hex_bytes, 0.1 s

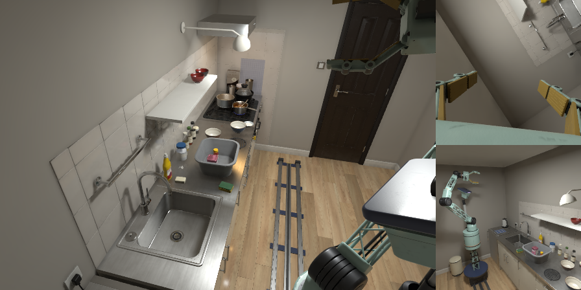R 294 112 718, -91 17 37, -12 77 -63, 170. Base. Camera 1282, 1 55 84, 100 -2 0

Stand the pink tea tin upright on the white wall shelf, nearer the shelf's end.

8897AE8357D67E989408D800800800
